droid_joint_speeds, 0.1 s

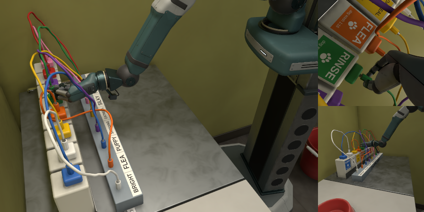R joints -10 70 77 -56 -83, 842 104 202, 89 -45 -9, 46 88 9, 1, tips 14 36 123, 17 59 125, 7 45 63. Torso joints 742. Base. Camera 636 862 726, -13 -76 -64, -99 16 1

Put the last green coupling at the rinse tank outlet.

[0.01, 0.08, -0.07, -0.03, -0.02, 1.00, 0.000, 0.000, 0.000, 0.000, 0.000, 0.000, 0.000, 0.000, 0.000, 0.000, 0.000, 0.000, 0.00]
